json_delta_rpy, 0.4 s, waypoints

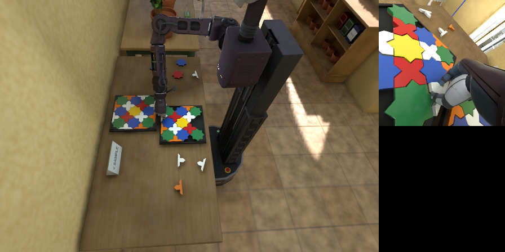R 402 24 39, 0 0 -100, 6 100 0, 9, tips 15 24 104, 14 53 105, 6 38 52, -9 36 47, -18 35 43. Base. Camera 403 684 979, -12 -52 -85, -99 13 6

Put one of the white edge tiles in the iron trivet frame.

{"arm": {"position": {"x": -0.3, "y": 0.3, "z": -1.7}, "grip": 0.18, "thumb": {"thumb_x": -0.3, "thumb_y": -4.2, "thumb_z": 0.0}, "index": {"index_x": -0.3, "index_y": 4.1, "index_z": -0.1}, "middle": {"middle_x": 0.0, "middle_y": 0.1, "middle_z": 0.0}, "ring": {"ring_x": -0.2, "ring_y": 0.3, "ring_z": -0.1}, "little": {"little_x": 0.6, "little_y": -0.9, "little_z": 0.9}}, "base": {"forward": 0.0, "left": -0.1, "turn_left": 0.0}}
